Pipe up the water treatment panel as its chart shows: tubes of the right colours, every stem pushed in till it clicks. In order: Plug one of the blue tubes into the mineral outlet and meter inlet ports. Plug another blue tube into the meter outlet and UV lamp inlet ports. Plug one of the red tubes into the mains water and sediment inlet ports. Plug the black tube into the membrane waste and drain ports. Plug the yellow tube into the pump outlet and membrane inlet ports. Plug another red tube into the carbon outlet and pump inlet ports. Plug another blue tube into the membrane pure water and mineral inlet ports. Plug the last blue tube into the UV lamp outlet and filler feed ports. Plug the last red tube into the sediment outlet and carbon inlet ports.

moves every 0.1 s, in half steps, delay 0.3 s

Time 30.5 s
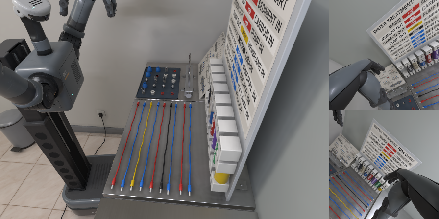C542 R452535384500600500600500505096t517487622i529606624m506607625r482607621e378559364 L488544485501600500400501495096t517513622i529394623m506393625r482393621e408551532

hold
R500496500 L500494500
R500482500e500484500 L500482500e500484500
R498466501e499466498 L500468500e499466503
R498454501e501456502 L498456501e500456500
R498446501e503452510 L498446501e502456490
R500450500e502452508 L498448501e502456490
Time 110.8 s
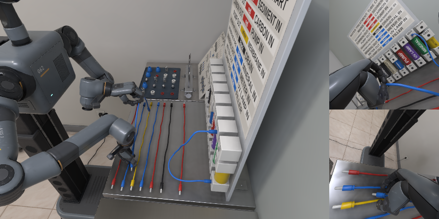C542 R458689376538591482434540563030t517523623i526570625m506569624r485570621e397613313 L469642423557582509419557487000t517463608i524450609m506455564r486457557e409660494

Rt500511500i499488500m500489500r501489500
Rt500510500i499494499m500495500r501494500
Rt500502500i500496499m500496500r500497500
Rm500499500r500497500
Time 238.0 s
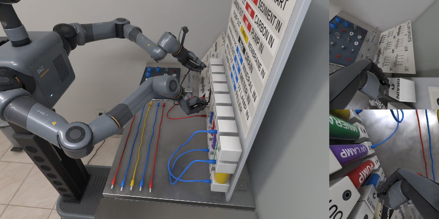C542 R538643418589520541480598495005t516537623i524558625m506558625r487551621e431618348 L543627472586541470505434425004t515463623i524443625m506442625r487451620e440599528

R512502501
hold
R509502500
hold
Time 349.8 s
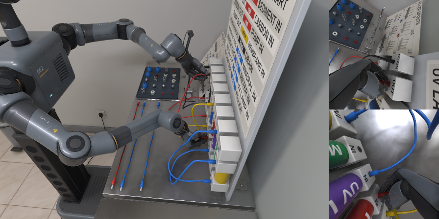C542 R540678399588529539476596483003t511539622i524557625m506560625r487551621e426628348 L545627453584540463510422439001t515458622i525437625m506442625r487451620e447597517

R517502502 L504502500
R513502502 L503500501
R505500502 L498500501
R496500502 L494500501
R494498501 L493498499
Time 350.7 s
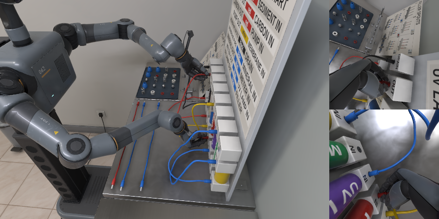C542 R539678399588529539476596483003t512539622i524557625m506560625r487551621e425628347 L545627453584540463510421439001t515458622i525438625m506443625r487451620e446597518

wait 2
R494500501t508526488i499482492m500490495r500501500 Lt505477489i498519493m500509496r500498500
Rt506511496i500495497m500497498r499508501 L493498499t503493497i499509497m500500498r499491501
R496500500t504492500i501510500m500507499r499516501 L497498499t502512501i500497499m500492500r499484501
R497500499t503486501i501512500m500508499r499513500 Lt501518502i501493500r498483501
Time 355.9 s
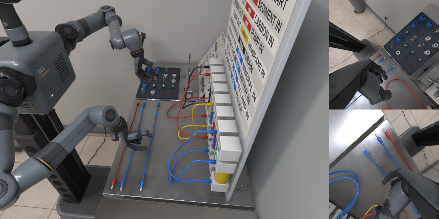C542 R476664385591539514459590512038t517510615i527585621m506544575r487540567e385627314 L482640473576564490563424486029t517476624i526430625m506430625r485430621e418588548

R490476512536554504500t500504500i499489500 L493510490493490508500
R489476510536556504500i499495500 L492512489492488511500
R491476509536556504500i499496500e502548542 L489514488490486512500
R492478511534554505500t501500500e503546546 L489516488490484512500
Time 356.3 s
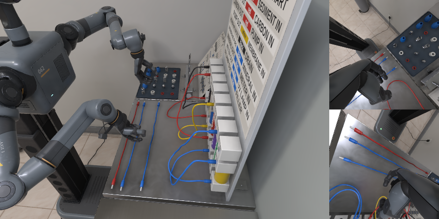C542 R474659387590542487470581551017t517524608i526571609m506544575r487540567e384636319 L481641472574567491566426492029t517476624i526430625m506430625r485430621e419589548

R492476511534554505500t501503500e508540545 L488516486489484513500
R494476510536556504500t500504500 L488516486489484513500
R494480510536556504500t500502499i500497499 L488518486489484513500
R497486511536554504500t499500500i500499500 L488518486489484513500
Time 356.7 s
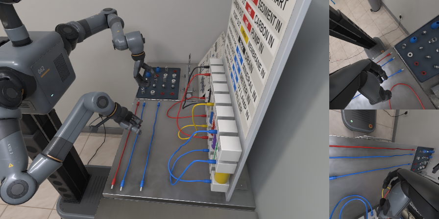C542 R472654388578552464495562578014t517524608i526565609m506544575r487540567e384646327 L478645469568573494573432505029t517476624i526430625m506430625r485430621e421591547

R501504515536554504500t500501499i500498499 L486518487489482513500
R506522520534556505500t500502500i500501500 L486516487489482513500
R508534525534556505500 L488516486490484514500
R510542528535554502500 L488518486488484515500
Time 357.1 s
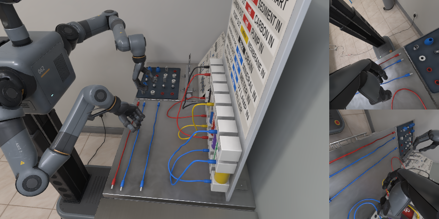C542 R470651390558566452529538588011t517526607i525563609m506544575r487540567e386653338 L475649466561579496578441520029t517476624i526430625m506430625r485430621e422593546

R512546528535554502500e479530563 L489518488487482514500
R511546526536554504500e478528566 L489516488489484513500
R511544526536554504500 L489514488490486512500
R513544525535554502500e482514548 L490514489491486509500
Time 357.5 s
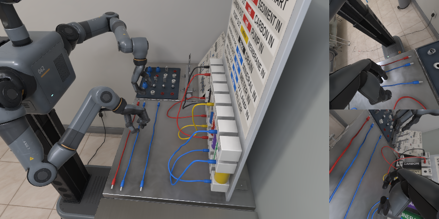C542 R471660396534581452564518575009t517528607i526564609m506544575r487540567e384660350 L472653463553585496580452536029t517476624i526430625m506430625r485430621e422596545

R512546523535554502500e493504517 L493512490491488509500
R510546524535554502500e500500500 L494510492493490508500
R509546522536554504500e502500499 L495508494496494505500
R509546522536554504500e499502507 L495506496497496504500
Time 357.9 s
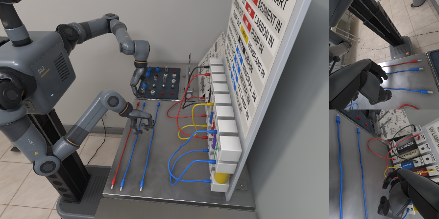C542 R473670402514593466589503545009t517528607i526564609m506544575r487540567e380665363 L470657461546589495579462548029t517476624i526430625m506430625r485430621e421598546

R508540520530548502500e500500500 L496504497497496504500
R507532517526538502500e505496488
R505520509516524501500e505496488
R502510504509512500500
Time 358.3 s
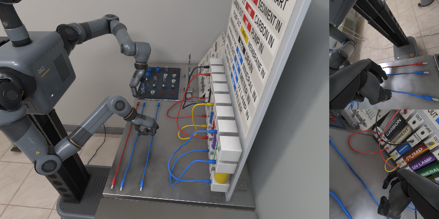C542 R475681408501599489600499506009t517528607i526564609m506544575r487540567e380665364 L469658459542590494578467553029t517476624i526430625m506430625r485430621e421599546

R500504500
hold
hold
hold
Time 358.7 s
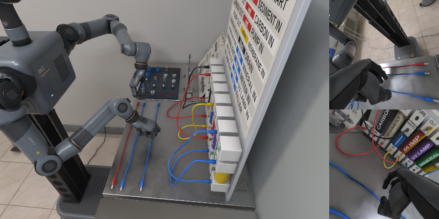C542 R476685410500600500599500490009t517528607i526564609m506544575r487540567e381665363 L469658459542591494578467554029t517476624i526430625m506430625r485430621e421599546

hold
R502504504
R503510510500502500500
R507526521500504500500e512498505
R511538530500504500500e524494494
R512540523e521494493
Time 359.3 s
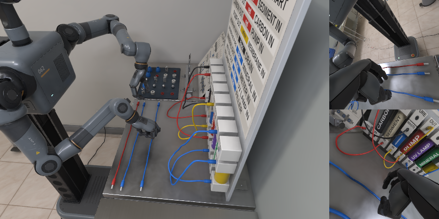C542 R476685410500600500599500490009t517528607i526564609m506544575r487540567e381665363 L469658459542591494578467554029t517476624i526430625m506430625r485430621e421599546

R507536514500502500500
R501528506 L499500498
R498522501
R499516498
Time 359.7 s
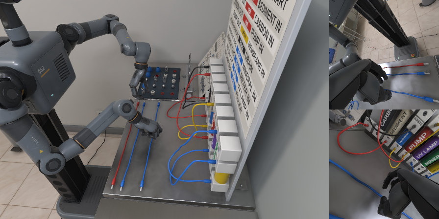C542 R478693415500600500599500487009t517528607i526564609m506544575r487540567e385664363 L469658460542591494578467554029t517476624i526430625m506430625r485430621e421599546

R500508500
hold
hold
hold
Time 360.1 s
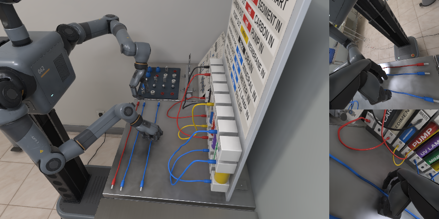C542 R478698416500600500599500487009t517528607i526564609m506544575r487540567e384664364 L469658459542591494578467554029t517476624i526430625m506430625r485430621e421599546

Rt500504500i500496500
hold
Ri500496500
Ri500496500
Rt500501501i500496501
Rt500502501i500496501
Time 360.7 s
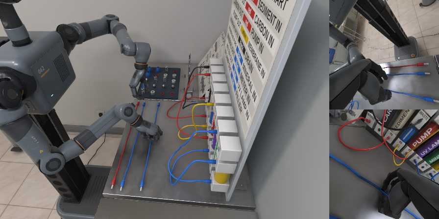C542 R478698416500600500599500487004t517532607i525561608m506544575r487540567e384664364 L469658459542591494578467554029t517476624i526430625m506430625r485430621e421599546

Rt500503500i500496500
Rt500504500i500495500
Rt500504500i500495500
Rt500504500i500495500
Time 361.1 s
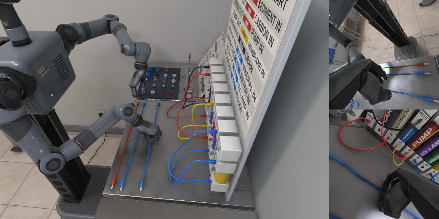C542 R478698416500600500599500487000t517533608i525556609m506544575r487540567e384664364 L469658459542591494578467554029t517476624i526430625m506430625r485430621e421599546

Rt500504500i500495499
Rt500502499i500497498
Rt501508496i500492495m500500497r500500498
Rt501512494i499488492r500500497
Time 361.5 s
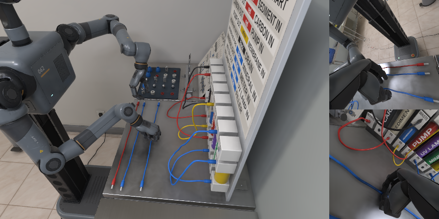C542 R478698416500600500599500487000t517536608i524552610m506544575r487540567e384664364 L469658459542591494578467554029t517476624i526430625m506430625r485430621e421599546

R500506500t502514493i499487491m500500497r500500497
Rm500500497r500500497
Ri499488492m500500497r500500497
Rm500500497r500500497
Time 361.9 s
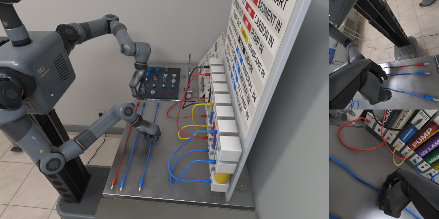C542 R478698416500600500599500487000t517536608i524552609m506544572r487540565e384664364 L469658459542591494578467554029t517476624i526430625m506430625r485430621e421599546

Rm500500497r500500497
Rm500500497r500500497
Rm500500497
Rm500500497r500501498
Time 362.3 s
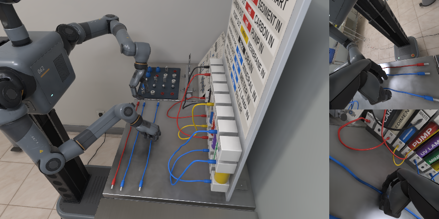C542 R478698416500600500599500487000t518536608i524552609m506544569r487540561e384664364 L468658459542590494578467554029t517476624i526430625m506430625r485430621e421599546

R502504499m500501498
R502496499m500501498r500501499
R500482500r500501499
R498462501500502496500r500501499
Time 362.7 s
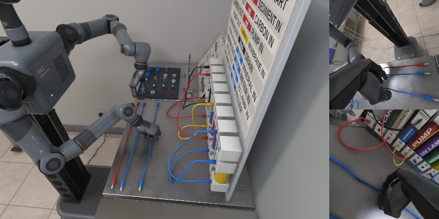C542 R478698416500600500599500487000t518536608i524552609m506544565r487541558e384664364 L468658459542590494578467554029t517476624i526430625m506430625r485430621e421599546

R494442501498506488500r500501499 L501504497
R487426500493510479500 L499508494
R485418501491512471500e493500495 L500512491
R483416502490516464500e495500494 L502514490
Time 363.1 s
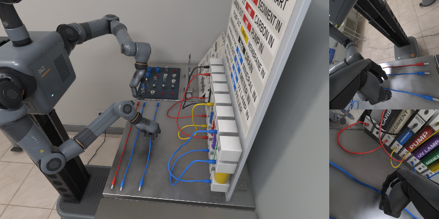C542 R478692416502600500599498486000t518536608i524552609m506545563r486542557e384664364 L469659459542591494578467554029t517476624i526430625m506430625r485430621e421599546

R483414502490518463500e499500498 L502516490
R483414502490516464500 L502516490
R483418502491514466500 L502514490
R486426503491512471500 L500514491
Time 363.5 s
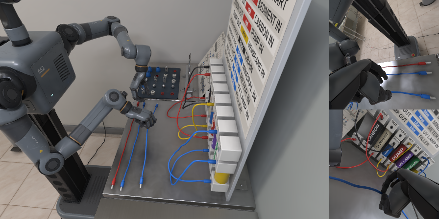C542 R476674416525596492594474476000t517536608i524552610m506545563r486543556e383664363 L469661457542591494578467554029t517476624i526430625m506430625r485430621e422601545

R492436502492508477500 L502514490
R496446502494504485500i499487491 L502514490
R500456500496502488500e521494501 L502514490
R500464500496500493500 L502514490
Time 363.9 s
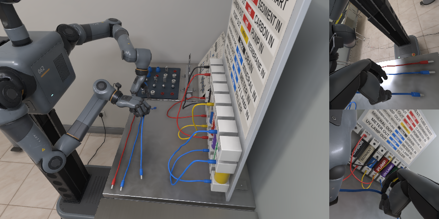C542 R473656416546587483582451470000t517536608i524552610m506545563r486543556e384664364 L469665455542591494578467554029t517476624i526430625m506430625r485430621e424604543

R500476500497500495500 L501510493
R500488500 L500506496
R500494500
hold
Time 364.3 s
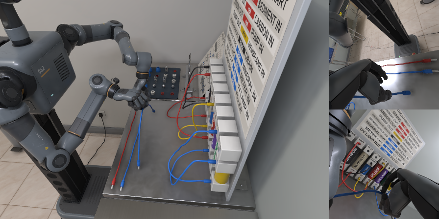C542 R473647416552583480577444471000t517536608i524552610m506545563r486543556e388663365 L470668453542591494578467554029t517476624i526430625m506430625r485430621e425606542

hold
hold
hold
hold
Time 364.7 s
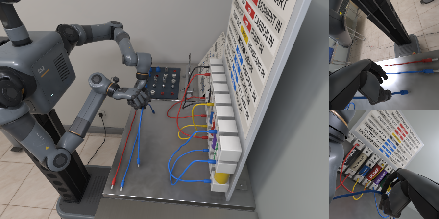C542 R473646416553582479577443471000t517536608i524552610m506545563r486543556e388663365 L470668453542591494578467554029t517476624i526430625m506430625r485430621e426607541

L502506504497500499500
L505518509495502496500
L513542520494504492500
L521560527491506491500
L524562524491506491500
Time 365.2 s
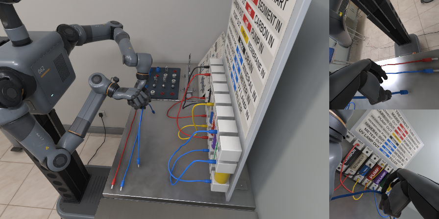C542 R473646416553582479577443471000t517536608i524552610m506545563r486543556e388663365 L470669453543590493578468554029t517476624i526430625m506430625r485430621e425607541

L522554516494504492500
L518544504
R499500498 L516532496
L512520496
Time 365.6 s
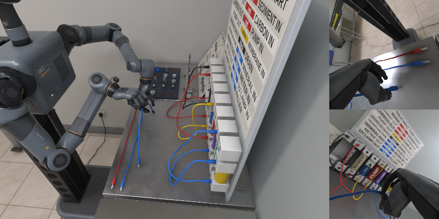C542 R473646416553582479577443471000t517536608i524552610m506545563r486543556e388663365 L475681458548587486578466553029t517476624i526430625m506430625r485430621e421610544

L506510499
L502504499
hold
hold
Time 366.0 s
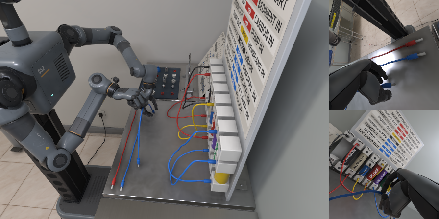C542 R473646416553582479577443471000t517536608i524552610m506545563r486543556e388663365 L478688458549586485578465553029t517476624i526430625m506430625r485430621e422614542

Lt500497500i500504500m500503500r500503500
Lt500491500i499510500m500509500r501508500
Lt500493500i499508500m500507500r501507500
Lt501491498i500505498m500503499r501507500
Lt500499500i500504500m500502500r500502500
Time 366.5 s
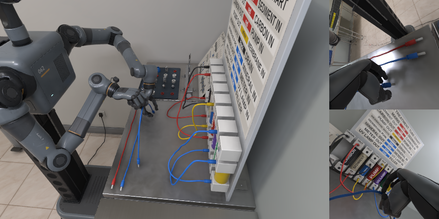C542 R473646416553582479577443471000t517536608i524552610m506545563r486543556e388663365 L478688457549586485578465553029t517476624i526430625m506430625r485430621e422615541

Lt500497500i500504500m500505500r500504500
hold
Lt500495498i500504498m500501499r500506500
Lt502483494i499509497m500503498
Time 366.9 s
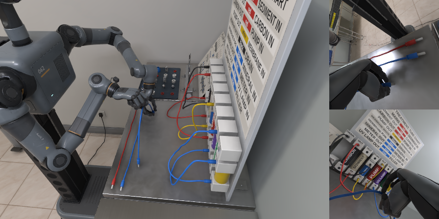C542 R473646416553582479577443471000t517536608i524552610m506545563r486543556e388663365 L478688457549586485578465553011t517466623i525440624m506438624r486439621e422615541

Lt503474489i499513494m500506496
Lt503479491i499512495m500506497
Lt503484494i499512496m500506498r500501500
hold
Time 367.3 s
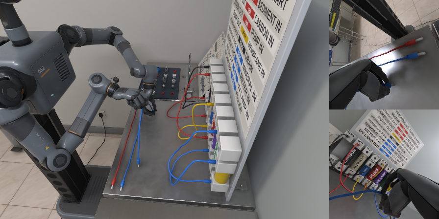C542 R473646416553582479577443471000t517536608i524552610m506545563r486543556e388663365 L478688457549586485578465553007t517465623i524443624m506440624r487445621e422615541

hold
Lt503485495i499511496
Lt503487496i499510496m500505498
Lt503488496i499509496
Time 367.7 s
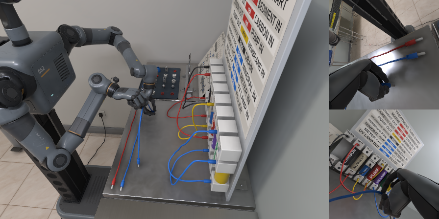C542 R473646416553582479577443471000t517536608i524552610m506545563r486543556e388663365 L478688457549586485578465553005t516463622i524443625m506440624r487446621e422615541

Lt503489496i499508497m500504498
L500496500
L500486500
L499462498
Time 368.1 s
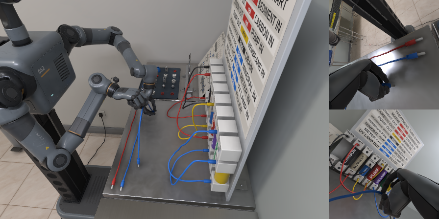C542 R473646416553582479577443471000t517536608i524552610m506545563r486543556e388663365 L478688457549586485578465553006t516464623i524443624m506441624r487446621e422615541

L498438496
L500416491499496503500e506458508
L500400487498492505500
L501388479497488506500t502486496i499509497
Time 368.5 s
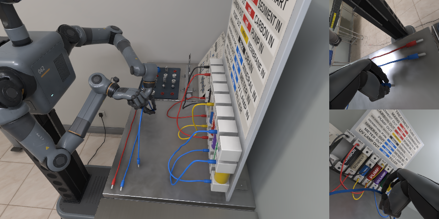C542 R473646416553582479577443471000t517536608i524552610m506545563r486543556e388663365 L478684457549586485578465553006t517464623i524443625m506441624r487446621e422613542

L501382472496486509500t503484495i499511496
L501380472497486511500t503483494i499512495m500504498
L501378472497486511500
R498500496 L500378470496484509500t503482493i499513495m500506498r500501500
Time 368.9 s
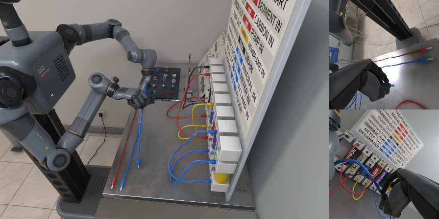C542 R473646416553582479577443471000t517536608i524552610m506545563r486543556e388663365 L478663455547587486575468558006t517464623i524442625m506441624r487446621e423604543

R497500490 L500380470496484509500e525458483
R497498481 L500380473496484509500
R497498477499498498500 L500380473496486509500
R497498477 L500390473496488509500
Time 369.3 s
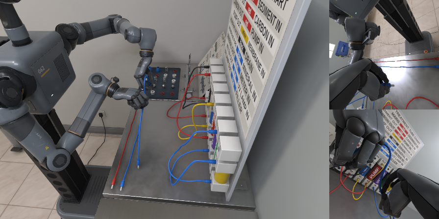C542 R473646416553582479577443471000t517536608i524552610m506545563r486543556e388663365 L478636449542590489570476567005t517464623i524443624m506442624r487447621e428596541

R499500480 L501406477496488509500
R498502488 L502436486497492506500t503482493r500504498
R499508494 L502464495496496502500
L503480501
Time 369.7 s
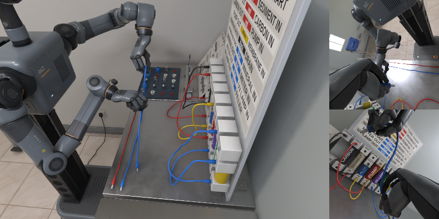C542 R472645412554582480576442472000t517536608i524552610m506545563r486543556e386663361 L477611443537593490564482574005t516463623i524443625m506441624r487446621e434588535

Ri499486492
R500514496
hold
hold
